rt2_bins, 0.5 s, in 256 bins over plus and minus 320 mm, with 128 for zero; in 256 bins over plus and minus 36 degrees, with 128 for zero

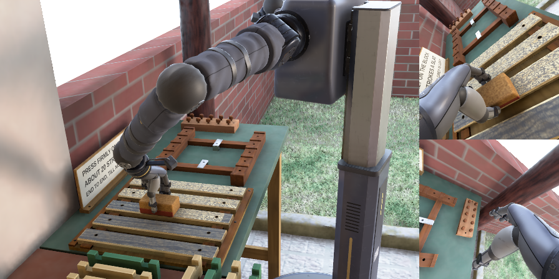R 407 -253 285, 0 0 -100, 100 0 0, 96, tips 15 -12 123, 21 106 124, 4 106 125, -13 107 122, -28 104 102. L 329 386 41, 0 0 -100, -28 96 0, 48, tips 15 -14 124, 24 -76 125, 7 -77 125, -10 -43 56, -22 -42 51. Base. Camera -423 1212 691, 52 -76 -39, -83 -55 -5

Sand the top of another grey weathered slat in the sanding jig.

0 128 128 128 128 128 128 0 128 128 128 128 128 128 128 128 128 128 128 128 128 128 128 165 139 128 128 128 128 169 128 128 128 128 128 128 128 128 128 128 128 128 128 128 128 128 128 128
